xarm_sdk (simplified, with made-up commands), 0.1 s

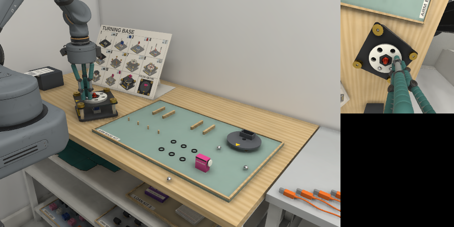R 438 273 883, 0 0 -100, -60 -80 0, 12. Camera -171 -648 1319, 69 58 -43, 64 -77 1
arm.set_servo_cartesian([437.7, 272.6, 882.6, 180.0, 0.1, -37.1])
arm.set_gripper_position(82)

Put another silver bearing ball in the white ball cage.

arm.set_servo_cartesian([437.8, 272.5, 880.1, 180.0, 0.1, -37.1])
arm.set_gripper_position(3)
